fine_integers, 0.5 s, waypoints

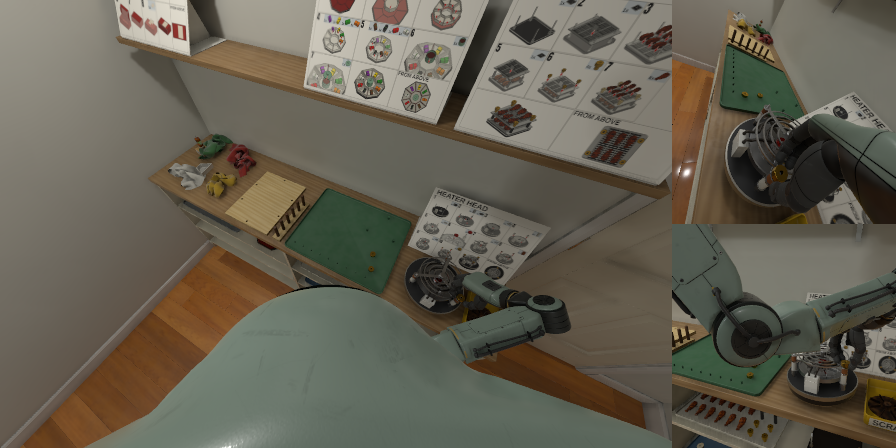R 286 -471 1011, 0 0 -100, 95 30 0, 30, tips 20 31 149, 31 81 150, 8 81 150, -14 48 79. Base. Camera 101 -7 1807, 56 -5 -83, -10 -100 0
28607,-47055,101069,18507,25323,-8,3035,1950,3146,14850,3080,8097,14996,818,8086,14959,-1361,4799,7935,0,0,0

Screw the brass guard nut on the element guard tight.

28599,-47009,101069,18566,25313,1,1967,1961,3668,14851,3082,7450,15001,817,7455,14962,-1362,4800,7859,19,11,5
